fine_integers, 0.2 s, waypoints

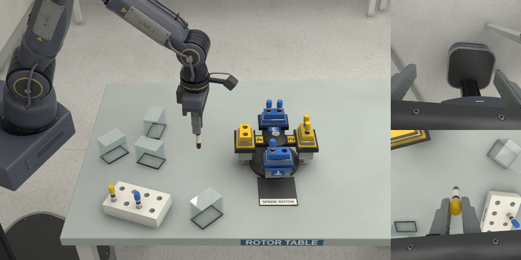R 166 -612 191, -1 1 -100, -96 -29 1, 15. L 434 186 362, 0 0 -100, 0 -100 0, 110. Base. Camera -719 -1106 1015, 67 38 -64, 45 -89 -5
16576,-61227,19113,25215,-18718,-178,1455,43422,18577,36239,-31410,1,26,11000,0,0,0

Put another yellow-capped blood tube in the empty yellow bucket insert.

20410,-64630,20029,25693,-18053,-134,732,43418,18580,36216,-31413,-1,18,11000,10,-12,-3
